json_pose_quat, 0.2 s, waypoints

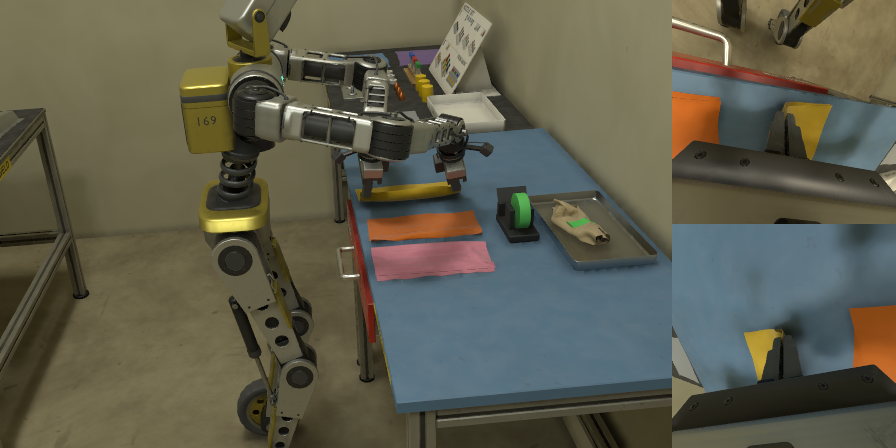R 522 -33 923, 17 44 -88, -1 -90 -44, 2. L 298 -29 924, -8 33 -94, 1 94 33, 2. Base. Camera 122 -1800 1713, 5 90 -44, 99 -8 -6
{"right": {"position": [0.522, -0.033, 0.923], "rotation": [0.227, -0.970, 0.023, -0.084], "gripper": 0.002}, "left": {"position": [0.298, -0.029, 0.924], "rotation": [0.039, 0.004, -0.985, -0.170], "gripper": 0.002}, "base": [0.000, 0.000, 0.000]}

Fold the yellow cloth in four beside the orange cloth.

{"right": {"position": [0.522, -0.044, 0.912], "rotation": [0.234, -0.968, 0.027, -0.086], "gripper": 0.000}, "left": {"position": [0.297, -0.041, 0.914], "rotation": [0.033, 0.001, -0.982, -0.187], "gripper": 0.000}}
